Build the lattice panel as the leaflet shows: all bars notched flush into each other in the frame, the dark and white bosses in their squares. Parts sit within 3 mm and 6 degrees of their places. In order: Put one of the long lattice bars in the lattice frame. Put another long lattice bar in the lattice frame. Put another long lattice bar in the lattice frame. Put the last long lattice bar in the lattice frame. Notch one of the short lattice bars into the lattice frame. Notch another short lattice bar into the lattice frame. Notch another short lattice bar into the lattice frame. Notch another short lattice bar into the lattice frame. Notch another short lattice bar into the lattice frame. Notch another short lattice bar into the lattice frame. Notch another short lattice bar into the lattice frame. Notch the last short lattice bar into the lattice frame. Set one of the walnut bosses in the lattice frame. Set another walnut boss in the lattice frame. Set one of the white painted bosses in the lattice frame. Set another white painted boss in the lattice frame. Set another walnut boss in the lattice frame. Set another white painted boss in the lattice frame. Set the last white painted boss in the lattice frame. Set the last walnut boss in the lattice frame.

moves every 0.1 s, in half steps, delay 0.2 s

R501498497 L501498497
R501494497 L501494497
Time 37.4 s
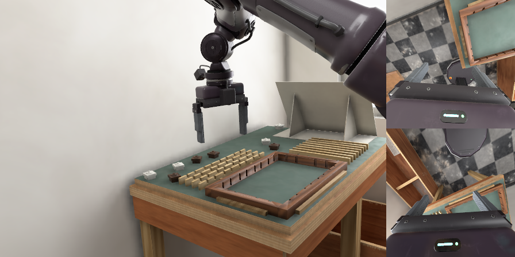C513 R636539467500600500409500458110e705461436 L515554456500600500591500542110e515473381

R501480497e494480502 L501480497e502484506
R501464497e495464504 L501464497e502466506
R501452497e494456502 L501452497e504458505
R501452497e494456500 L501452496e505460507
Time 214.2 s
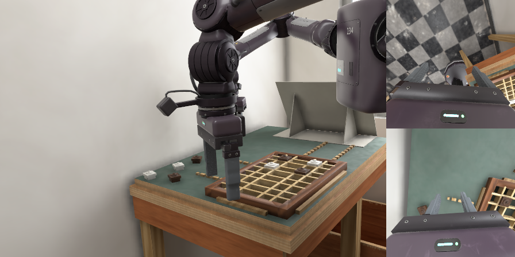C513 R534580583507598516592500460049e590480599 L512560390501600500474500597110e578471363

B495503537
B497502523
B499501510
hold
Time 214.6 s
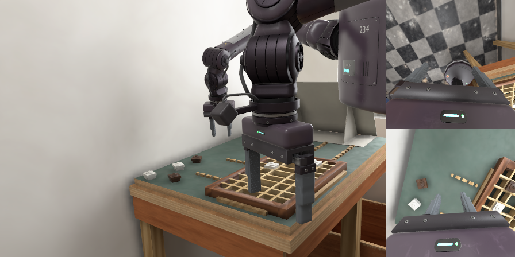C513 R522580564505598517597500475049e575480588 L529560370500600501460500592110e599471353

hold
hold
hold
hold
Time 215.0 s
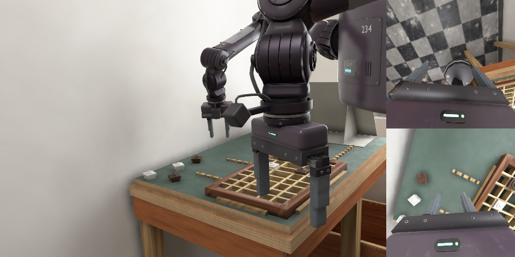C513 R520580562505598517597500476049e573480587 L531560368500600500458500591110e602471352

R488512509496500501500e494514500
R470530522492500503500e490530502
R450542537491500503500e485542501
R435546549487498505500e480548497
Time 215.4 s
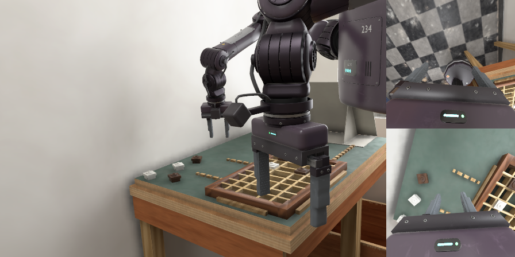C513 R519581563504599516597500477049e573481587 L532560368500600500458500591110e602471352

R429544557484498504500e475544490
R432538559485498505500e471540483
R446530545489498506500e472536482
R466524529492500503500e474530482
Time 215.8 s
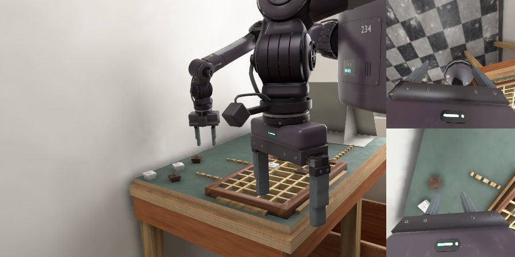C513 R506591573502600506597499477049e569491587 L531560368500600500458500591110e602471352

R483514512496500501500e481518490
hold
hold
R504498501
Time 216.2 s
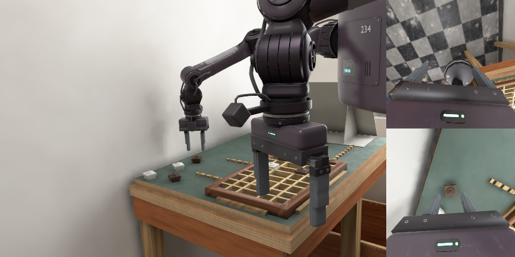C513 R497597580501600500598500478049e565497584 L531560369500600500458500591110e602471352

hold
R502502499
R504518501
R507534502
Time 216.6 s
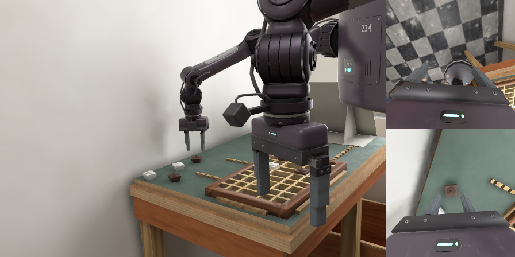C513 R497597580500600500598500478049e565497584 L531560368500600500458500591110e602471352

R506538500
R504532499
R504516499
R502502499
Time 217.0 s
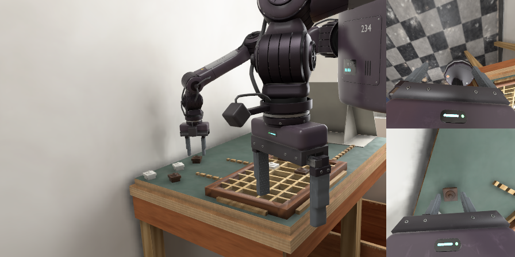C513 R497603580500600500598500478049e564500583 L531560368500600500458500591110e602471352

hold
R504498501500502500460
R504498501500502500460
R502498499500500500460
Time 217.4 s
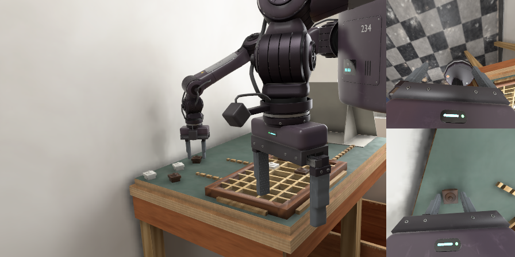C513 R497606580500600500597500478049e564501583 L531560368500600500458500591110e602471352

R502498499
R502498499500500500460
R503498501500500500490
R502496499500500500490
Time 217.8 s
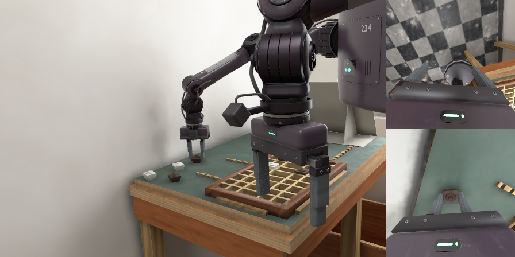C513 R497606580500600500597500477037e564501583 L531560368500600500458500591110e602471352

R504488499500500500490
R504476499
R502462499
R503450497
R518446479500506500500
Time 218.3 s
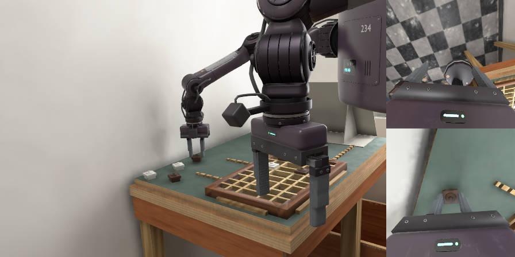C513 R498603581500600500597500477037e564500584 L531560368500600500458500591110e602471352

R533448456500512500500
R549460436500516500500
R560470419500518500500e528488520
R566480412500518500500e519494512
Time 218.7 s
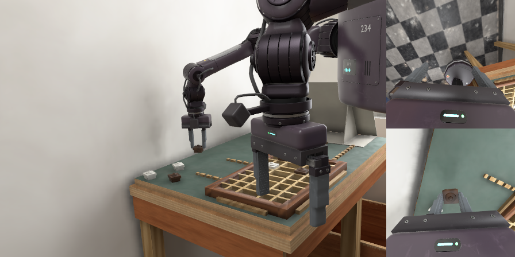C513 R501593576500600500596500473037e569496588 L531560369500600500458500591110e602471352

R567486410499518498500e511496507
R567494410497518499500
R566496412497520499500
R568500412499520498500
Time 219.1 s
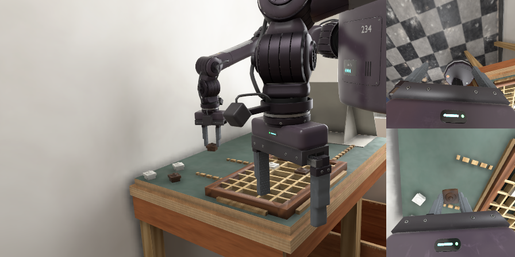C513 R515588557500600501592501460037e575494592 L531560368500600500458500591110e602471352

R568504412500518500500
R566508411500518500500
R564514413499520498500e457500469
R563522416497520499500e452500462
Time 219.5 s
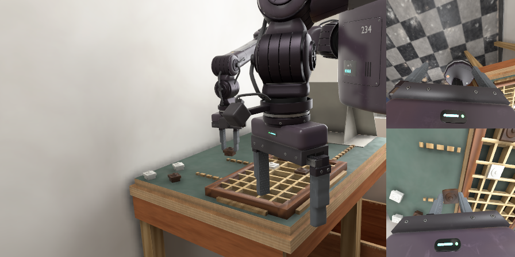C513 R529588537500600500585501447037e574495591 L531560368500600500458500591110e602471353

R559528421498518501500e451510458
R545532443500514500500
R526532467500510500500
R512520487
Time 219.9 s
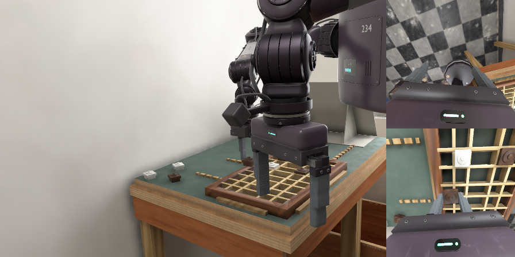C513 R543593519500600500576500435037e564496583 L531560368500600500458500591110e602471352

hold
hold
R501500502
hold
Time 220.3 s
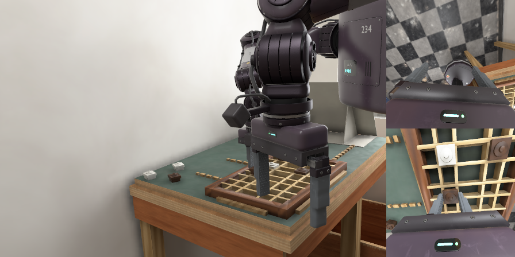C513 R546597514500600501573501432037e560499580 L531560368500600500458500591110e602471352

R501504502
R499510504
R501508504
R503504503
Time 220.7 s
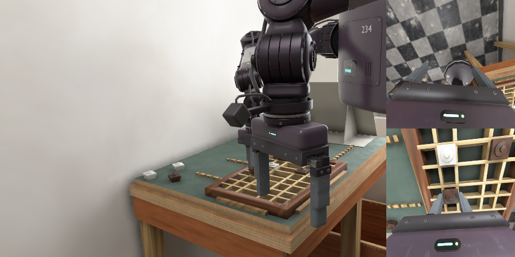C513 R546598514500600501573500432037e560499580 L531560368500600500458500591110e602471352

R503506501
R501512502
R500516500
R500516500
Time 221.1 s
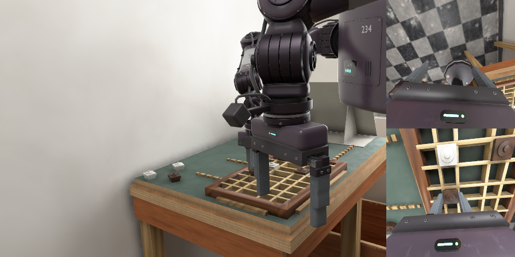C513 R546600515500600500573500432037e560500580 L531560368500600500458500591110e602471352

R503510501
hold
hold
R503508501498500501512
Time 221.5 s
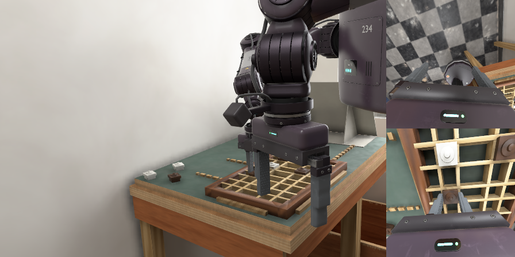C513 R546602515500600501573500432037e560501579 L532560368500600500458500591110e602471353

hold
hold
hold
hold
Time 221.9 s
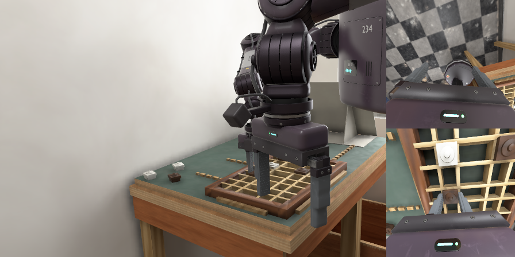C513 R546602515500600500573500432037e560501580 L532560368500600500458500591110e601471353

R501500502500500500500
R503494501
R503476501
R497460503500502500500
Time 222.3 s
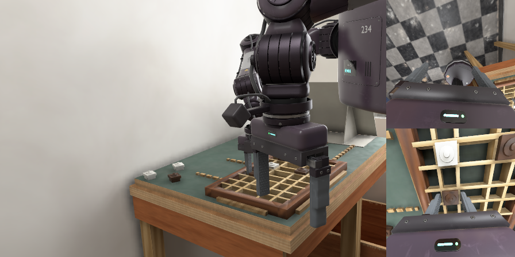C513 R546603515500600500573500432049e560502580 L531560368500600500458500591110e602471353

R477458519500506500500
R455464535500510500500
R435474549500514500500e516480514
R422484560500516500500
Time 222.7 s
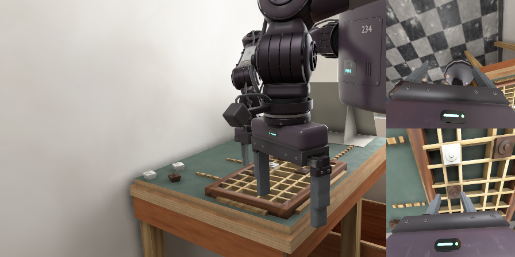C513 R542595517500600500571500430049e562499582 L531560368500600500458500591110e602471352

R414490563500518500500
R414492563500518500500
R416494562501518502500
R417496564501518502500
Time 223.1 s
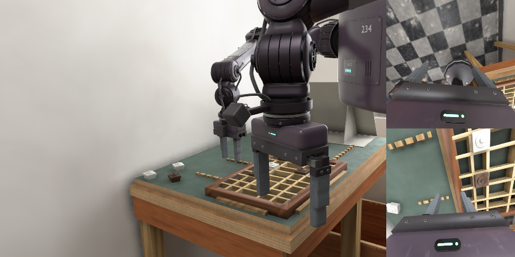C513 R524592530501600500562499421049e566496585 L531560368500600500458500591110e602471352

R417500564500518500500
R416502562500518500500
R416504562501518502500e466498463
R416506562501516502500
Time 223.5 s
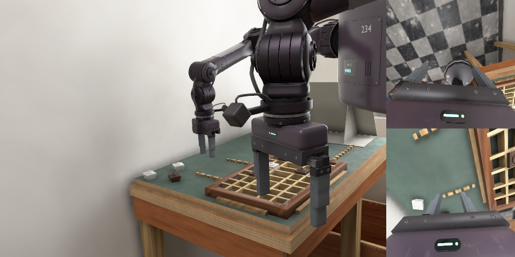C513 R505592544501600499550499414049e563496583 L531560368500600500458500591110e602471352

R418508561501516502500
R425514557501516502500
R443520544503514501500
R463522528503510501500
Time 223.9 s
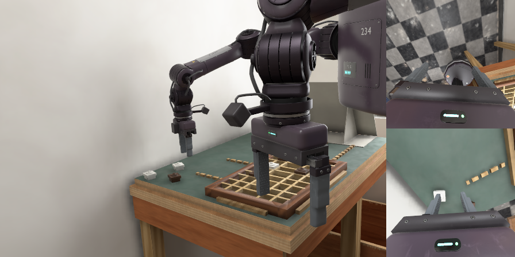C513 R486594557501600499539499408049e556497574 L531560368500600500458500591110e602472353

R486514514
R499502504
R504498501
hold
